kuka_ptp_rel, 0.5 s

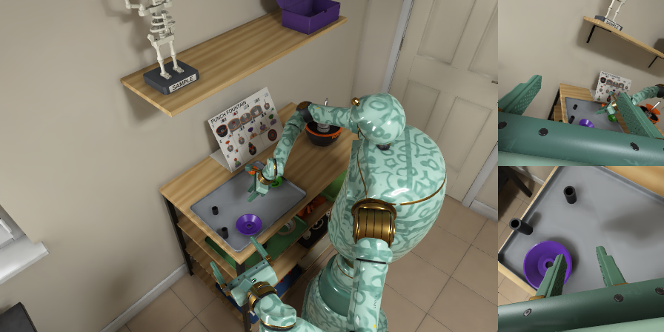R joints 79 30 -106 104 60 -74 -81, 499 -92 128, 52 10 -85, 24 -97 3, 44. L joints -4 54 51 112 -82 83 -51, 383 421 498, 70 -71 -7, -69 -70 17, 110. Torso joints 458. Base. Camera 182 870 1289, 22 -68 -70, -96 -27 -4

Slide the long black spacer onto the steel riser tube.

R: PTP_REL {A1 -1.54, A2 -18.79, A3 1.96, A4 -26.83, A5 8.94, A6 13.58, A7 -25.63}
